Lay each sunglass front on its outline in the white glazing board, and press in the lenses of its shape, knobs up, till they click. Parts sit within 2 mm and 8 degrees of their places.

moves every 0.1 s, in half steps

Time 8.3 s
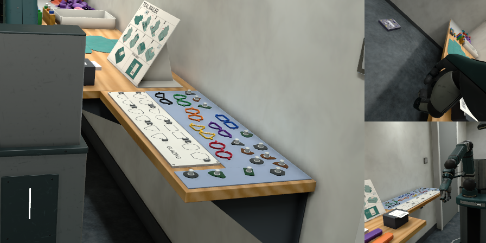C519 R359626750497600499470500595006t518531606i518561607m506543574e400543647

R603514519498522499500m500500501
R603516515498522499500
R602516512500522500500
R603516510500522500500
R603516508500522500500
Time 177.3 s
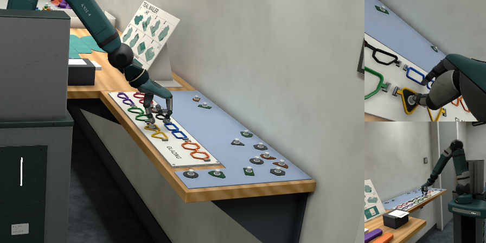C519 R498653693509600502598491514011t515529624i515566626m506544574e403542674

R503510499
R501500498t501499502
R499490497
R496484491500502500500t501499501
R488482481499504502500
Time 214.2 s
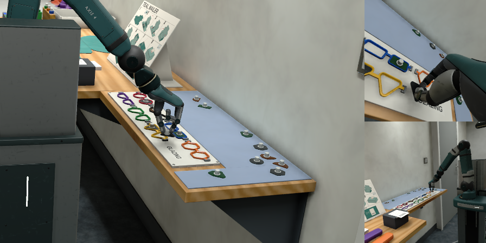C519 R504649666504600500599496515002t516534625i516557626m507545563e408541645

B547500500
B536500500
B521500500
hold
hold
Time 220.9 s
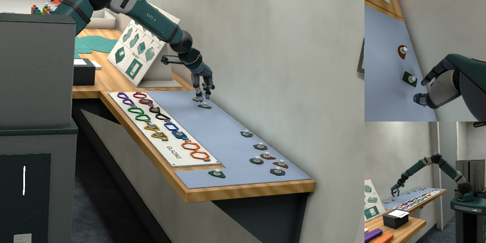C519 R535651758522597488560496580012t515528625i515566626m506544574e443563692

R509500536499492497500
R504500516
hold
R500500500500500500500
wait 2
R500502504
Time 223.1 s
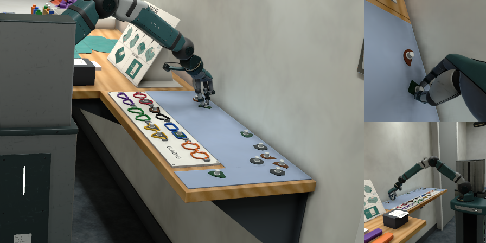C519 R537658765523597488557496582004t515533625i516560626m506544574e447569697

Rt500502499i500497499
Rt500505498i501494498m500500499
Rt501509497i502490496m500500497
Rt501512496i502489496
Rm500500497
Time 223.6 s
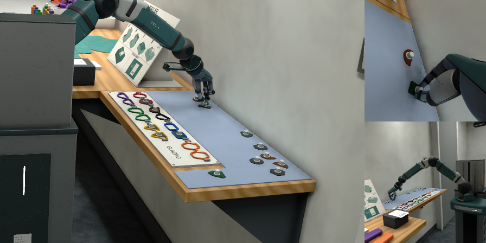C519 R537658765523597488557496582002t515534624i516558626m506544572e447569697

R500500500502502501500t501512496i501489496m500500497
R500498500504506505500t501510497i501490497m500500497
R503498499507514509500t501506499i501493498m500500497
R504498498512520512500t501505499i501495499m500500497
R504500498514524515500i501494498m500500497
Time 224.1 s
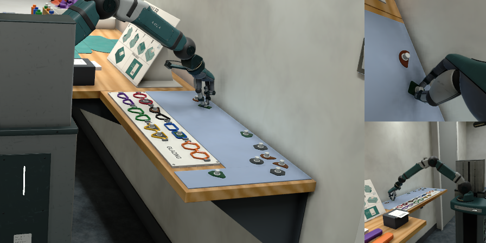C519 R537657765515598492566495575002t515534625i516558626m507544567e448569697

R504500498516528516500
R504500498517530515500
R503500495517530515500
R501500494518530513500
R502500497521530512500
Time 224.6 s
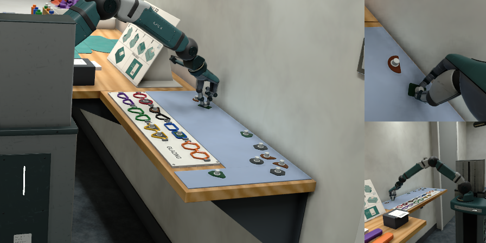C519 R537657764501600506585495553002t515534625i516558626m507544566e448570696

R502500497521530512500
R501502494519528511500
R500502496518526509500t502507498m500500501
R500502496518522506500
R499500497514516504500
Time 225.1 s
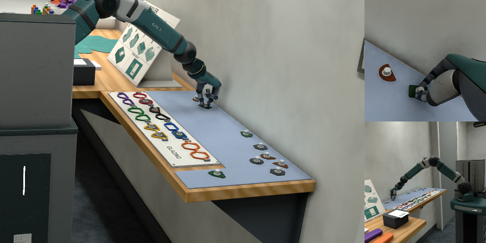C519 R537658764497597524595496531002t514534624i516558626m507544567e448568695

R499500497508510502500t502505499i501495499m500500499
R500500500503504502500t500501500i500498500
R500502500t500499500i500501500m500500499
Rt500497500i499503500
Rt500495500i499505500m500500501
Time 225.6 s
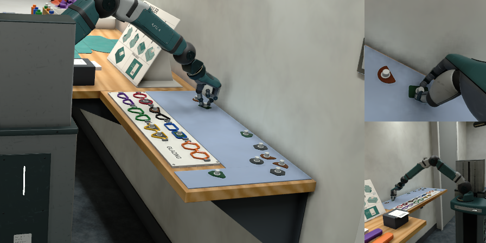C519 R537658764496596526596496528005t514532625i516560626m507544566e448568694

Rt501493500i499508499m500499503
Rt501496500i500505499m500498504
Rm500498504
Rm500499503
R500494500
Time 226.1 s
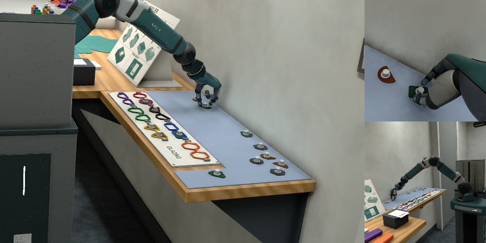C519 R537658764496596526596496528012t515527625i515566625m507542571e448568694

R500488500498498499500t500501500m500500502
R498478499497494498500
R497472498493490496500m500501502
R496472495487484495500
R494478494484480492500
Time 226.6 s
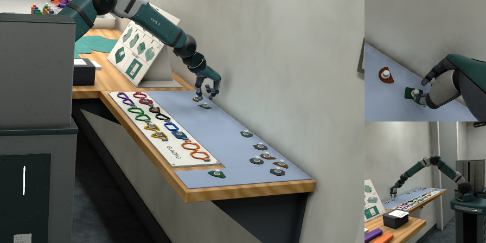C519 R536652763498598519593495537011t515528625i515566625m507543573e446566693

R494488494482476491500m499501501
R492494493482476491500
R494498494484478492500
R493500496485482494500
R497500498491486495500
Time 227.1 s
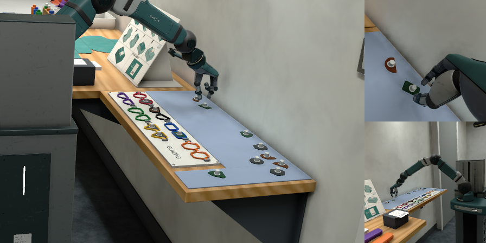C519 R535651761503600504583495555012t515528625i516566625m506543574e445565693

R497500498495492497500
hold
hold
hold
R502500504500498500500
R506504510
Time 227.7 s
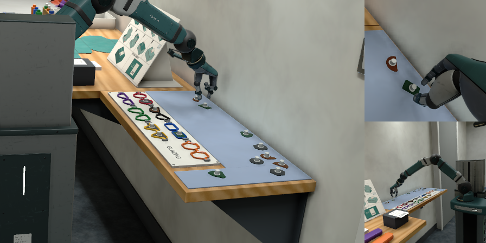C519 R535651761504600502582495558012t515528625i516566625m506543574e445565693

R509508517
R509514520499498502500
R508518514
R505520508
R502520504
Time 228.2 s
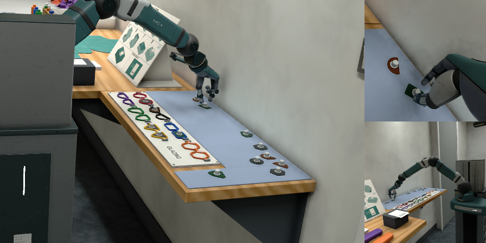C519 R537655765503600502581497558012t515528625i516566625m506543574e448569696

R501518503
R500512500
R498508499
hold
hold
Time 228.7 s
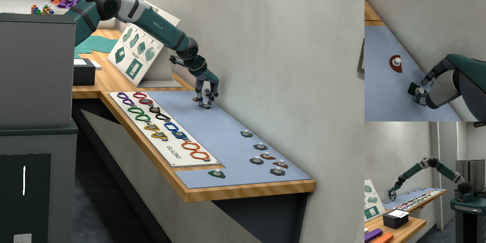C519 R537657765503600502581496558012t515528625i516566625m506543574e449570697

Rt500506500i500496500
hold
hold
Rt500505500i500496500
Rt500505500i500496500
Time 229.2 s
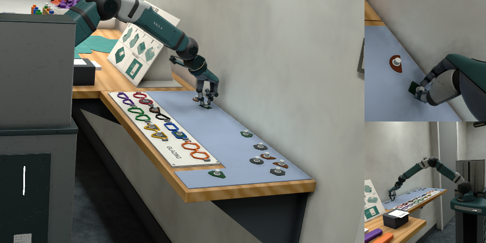C519 R537657765503600502581496558003t515535625i516562625m506543574e449570697

Rt500505500i500496500
Rt500502499i500499499
Rt501506498i501495498m500500498
Rt501507497i501493498m500500497
R500492500
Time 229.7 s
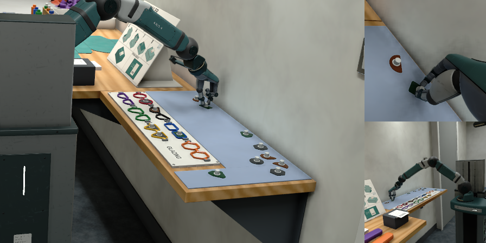C519 R537657765503600502581496558000t515537624i516560625m506544572e449570697

R501480498m500500497
R499468495m500500497
R496464488m500500497
R489470468500502500500
R481484447500506500500m500500497
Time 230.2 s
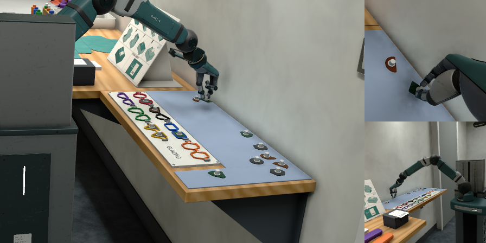C519 R536651761503600502582496558001t515536624i516560625m506544568e446566694

R472492425500508500500
R467496408499510502500
R465498398499512502500m500500497
R465500395500514500500
R465500395499514502500
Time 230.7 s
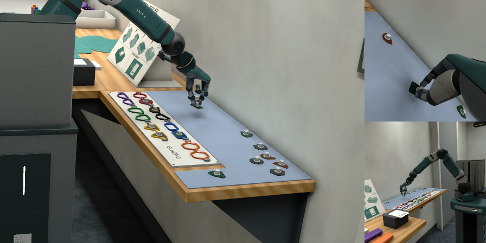C519 R526650735504600502588496548001t515536624i516560625m506544564e436554681

R465498395499514502500
R466498393499514502500
R464500392499516502500
R464500392499518502500
R466500396499518502500
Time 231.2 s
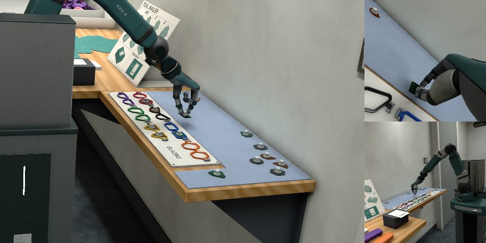C519 R516649708503600502594496534001t515536624i516560625m506544564e423546670

R470500403499516502500
R476500416497514501500
R483498439499512502500
R490498462499508502500
R496500479
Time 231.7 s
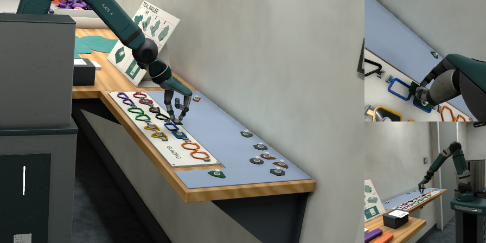C519 R511649692503600501597497524001t515536624i516560625m506544564e415543664

hold
hold
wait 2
R500500500
B504500500
B515500500
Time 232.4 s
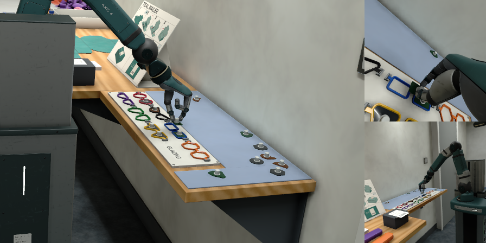C519 R511649691503600500597497524001t515536624i516560625m506544564e415543664

B526500500
B528500500
B518500500
hold
hold
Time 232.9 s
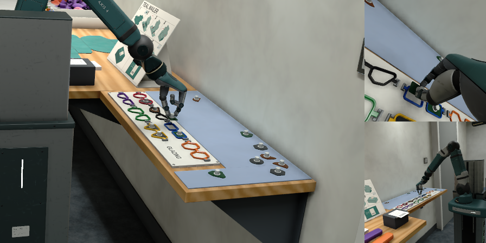C519 R507649701503600500597497524001t515536624i516560625m506544564e411543673

hold
hold
hold
R499504497503502495500
R497510493503504490500
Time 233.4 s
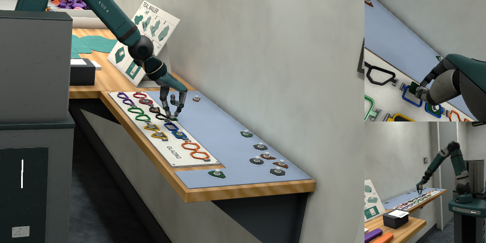C519 R507649701504600501597496524001t515536624i516560625m506544564e411543673

R498520492503502490500
R499526495502502492500
R499524497
R499516497
R498510499
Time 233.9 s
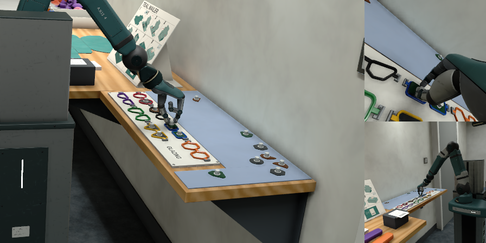C519 R507655699509600503597490522001t515536624i516560625m506544564e414544673

R500506500t500504499i501495498m500501500
Rt500501500i500498500
Rt500499500i500501500m500499500
Rt500497500i499503500m500499500
Rt500495500i500505500
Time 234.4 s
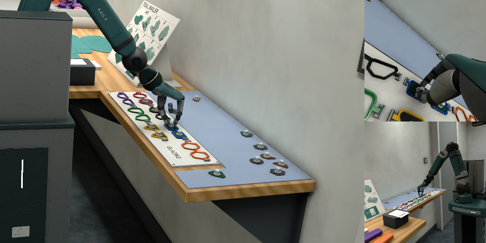C519 R507656699509600503597490522003t515535624i516562625m506544564e414544674

Rt500493500i499506500m500499503
Ri500503500m500500507
hold
Rm500500504
R500494500m500500502
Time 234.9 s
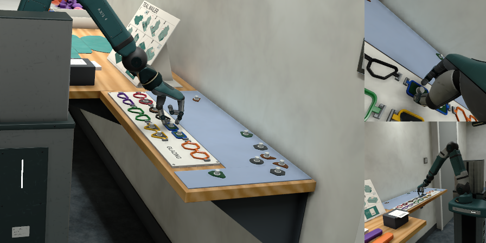C519 R507655699509600503597490522012t515528624i515567625m506543570e414544674

R502486501m500500502
R506480501m500500502
R512480500m500500502
R521488501m500500502
R528494503501502498500m500501502
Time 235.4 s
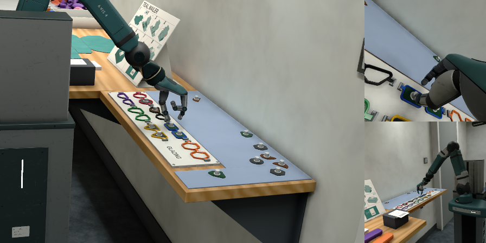C519 R510651699510600503597490522012t515528624i515567625m506543573e413543673

R521502503
R511504502
R503508499
R501514498
R500518500
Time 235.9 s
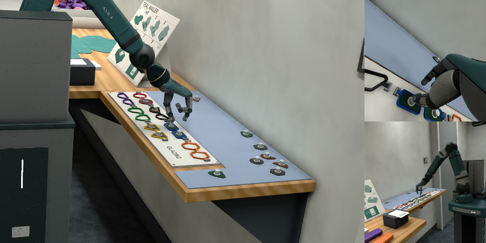C519 R513653700510599503597489521012t515528624i515566625m506544574e416544674

R498522499
R500524500
R500524500
R502524501
Rt501498502
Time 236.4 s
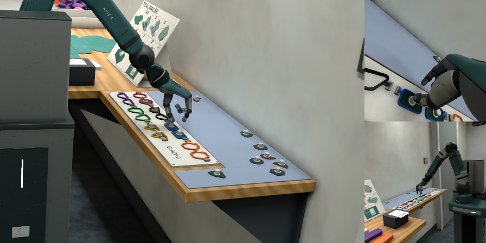C519 R512653700510599503597490521011t514529623i515566625m506544574e417545674

hold
Rt502497502
hold
R501520498t502496501
R501512498
R501502498t502496501
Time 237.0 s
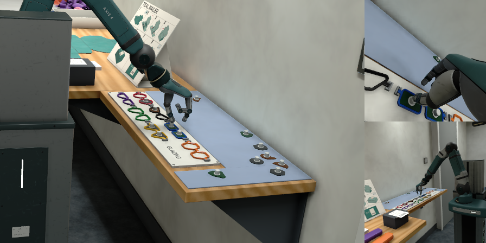C519 R513653700509600503597490521011t515529624i515566625m506544574e417545674

R503490499t502496501
R511484502497498498500t502496501
R523482504495494497500t500499500
R549490508490488497500t499502499
R572496513484482495500
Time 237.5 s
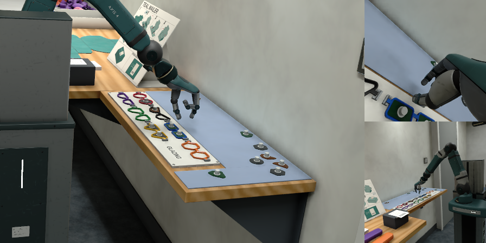C519 R520650701511599498596490528013t516527625i515566625m506544574e419545675

R592500518481478493500
R604502520479476492500
R609502521477474491500
R607502520477474491500
R598500519479476492500
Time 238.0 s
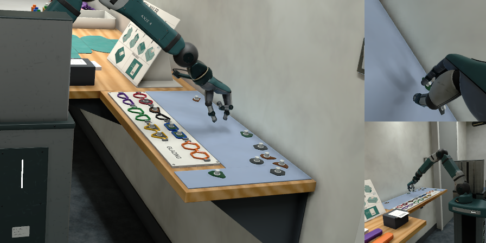C519 R548650705519596482586492550012t515528624i515566625m506544574e439555679

R586502516482480491500
R561502511487484495500
R537500508491490495500
R516498505
hold
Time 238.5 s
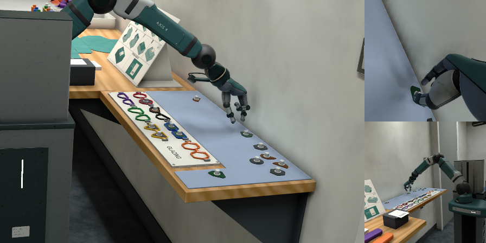C519 R560650707525594475580494559012t515528624i515566625m506544574e448563682

hold
R500498500
B499500500
R500500500 B491500500
B480500500
B473500500
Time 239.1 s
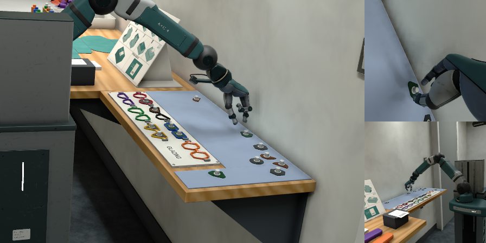C519 R562650702525594476580494559012t515528624i515566625m506544574e450563678

B478500500
hold
hold
hold
hold
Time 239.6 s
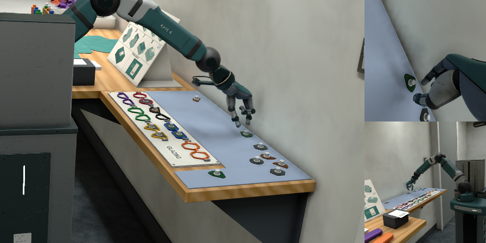C519 R563650699525594476580494559012t515528624i515566625m506544574e452563673

hold
hold
hold
hold
R504500505
R510502511500498500500
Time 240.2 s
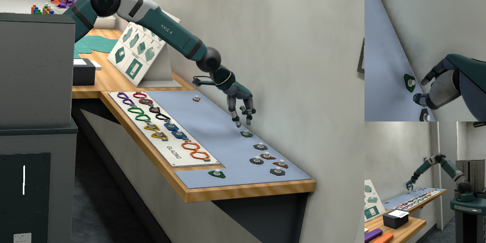C519 R564650699525594476580494560012t515528624i515566625m506544574e452563673

R515508518
R519514523500498500500
R515520518500498500500
R510524511
R504522505
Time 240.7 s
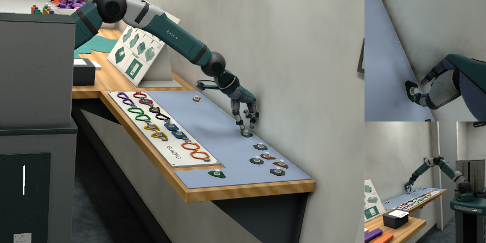C519 R567654703525594476579494561012t515528624i515566625m506544574e456568675

R501520503
R500516500
R500510500t500504500i500495500
hold
Rt500504500i500495500
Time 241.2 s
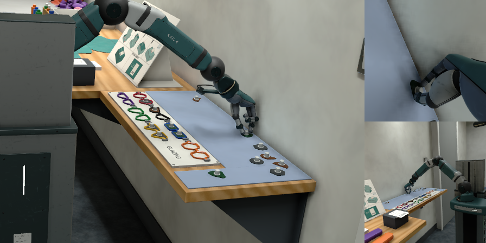C519 R568658703526594476579494561007t516531624i516562626m506544574e457569676

Rt499504500i500495500
Ri500495500
Rt500504500i501494500
Rt500501499i500498499
Rt501505499i501494498m500500499
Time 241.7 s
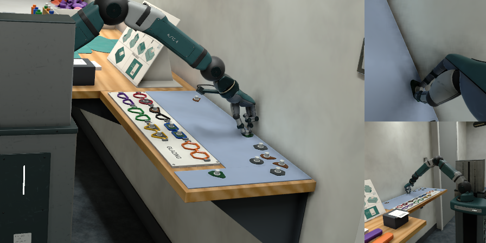C519 R568658704526594476579494561003t515533624i516558626m506544574e457569676

Rt501509497i501491496m500500497
Rt501511497i501491497
Rt501511497i502490497m500500497
R500500500502502501500m500500497
R501498498505506503500m500500497
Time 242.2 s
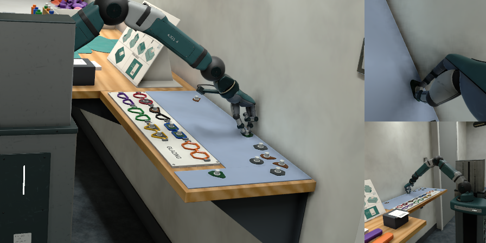C519 R568658704525594477580494560002t515534624i516557626m506544570e457569676

R501498498511514509500m500500497
R502498497516522512500
R500500496521526512500m500500497
R500500496523530512500
R500500496524532510500
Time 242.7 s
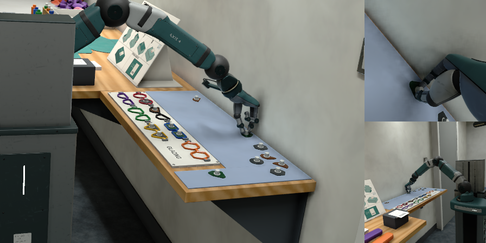C519 R567658703511599490592494539001t514534624i517557626m507544566e458570675

R501500494525532508500t503510497m500500497
R499500495524532507500
R499500495525532505500
R499500495526532504500m500501499
R499502495526532504500
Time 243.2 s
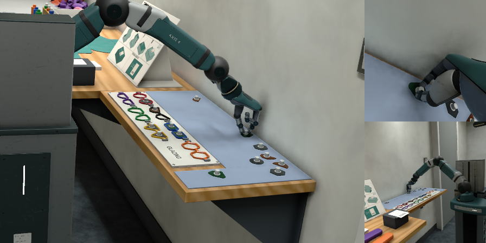C519 R567657703506599511599493509002t514535624i517558626m507544563e458569674

R497502493527532502500
R499502495526530499500
R499502495524528498500
R498502496522524499500
R497502498514516499500
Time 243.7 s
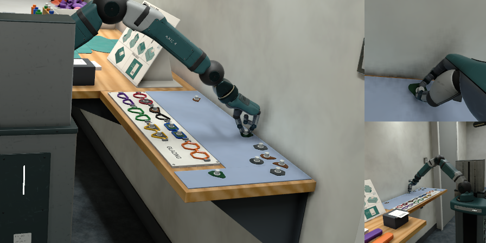C519 R567657702511595530598494483002t514535624i517558626m507545563e457568672

R498504499510510499500t503507498i500492497
Rt501502499i500497499
Rt500499500i500501500
Rt500496500i500503500
Rt500495500i500505500
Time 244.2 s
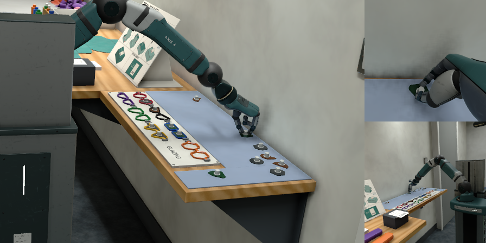C519 R567658702512594533598494480005t514533624i516560626m507545563e457567672

Rt501493500i500508499m500498503
Rt501492501i499505500m500498505
Rt501498501m500499508
R500498500
R500492500m500500502
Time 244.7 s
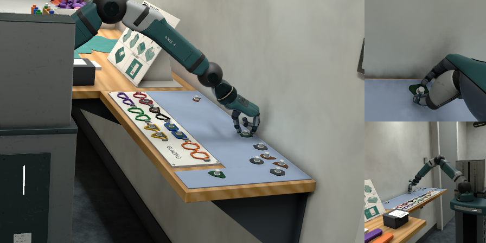C519 R567658702512594533598494480013t515527625i515566626m507543571e457567672

R498486499497498501500m500500502
R497474498493492500500m500500502
R497468498487486499500
R496472495481480500500m499500502
R494482494476476502500m499501502
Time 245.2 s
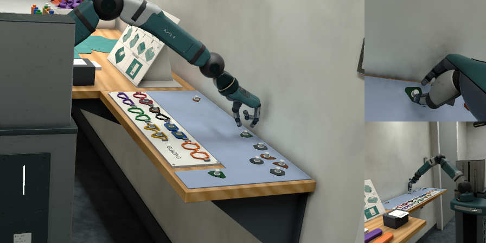C519 R566651701509597523599493492012t515528625i515566626m506543573e454565672

R494490494475472503500
R493496496474472501500
R493500496477474500500
R494500494480476502500
R498498496485484502500
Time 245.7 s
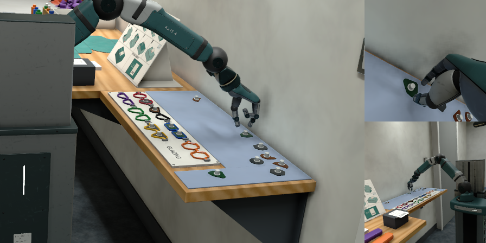C519 R564651698504600503598495517013t515528625i515566626m506544574e454565672

R498500499490490501500
hold
hold
R500500500500500500500
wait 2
R502500504
R507502509500498500500
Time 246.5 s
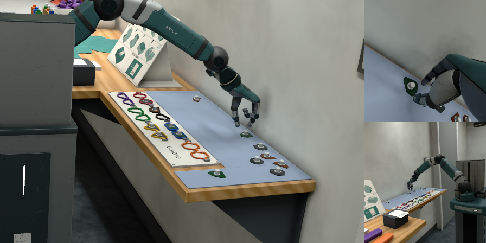C519 R564651698504600501598496520013t515528625i515566626m506544574e455565672

R511506516
R514512520500498500500
R511518516500498500500
R506520510
R502520504
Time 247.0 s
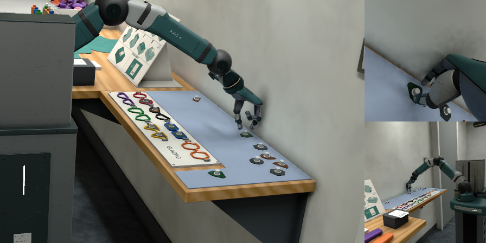C519 R567654702504600501597496522013t515528625i515566626m506544574e458569674

R502516501
R500512500
R500508500
hold
R500502500
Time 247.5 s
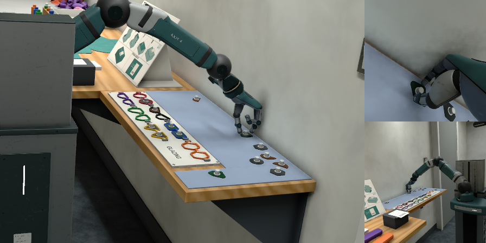C519 R567657703504600501597496522013t515528625i515566626m506544574e459570674

Rt500506500i500494500
hold
Rt500506500i500493500
Rt500506500i501493500
Rt500506500i501493500
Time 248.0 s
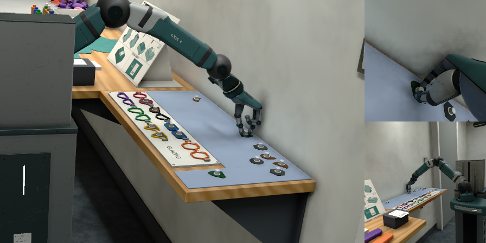C519 R567657703504600501597496522003t515534625i515560626m506544574e459570674

Rt501503499i501496499
Rt501507497i501493497m500500498
Rt501508496i501492496m501500497
R500498500t500510497i501490497
R500492500m500500497
